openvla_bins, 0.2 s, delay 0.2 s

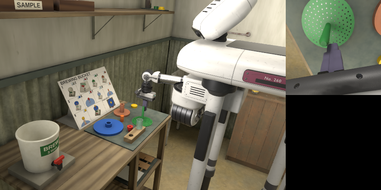R 12 88 1420, -8 92 39, -87 -26 42, 0. Base. Camera 722, 8 -92 -39

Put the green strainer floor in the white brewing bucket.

128 128 128 128 128 128 97 128 128 128
